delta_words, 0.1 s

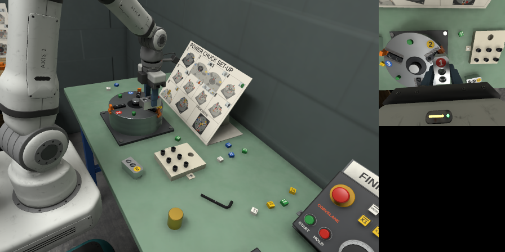R -83 461 790, 1 100 0, 60 -1 -80, 36. Base. Camera 1474, 7 58 81, 99 -12 0

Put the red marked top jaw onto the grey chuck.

R left 53 up 9 away 17 cw 2 close 36 B500500500
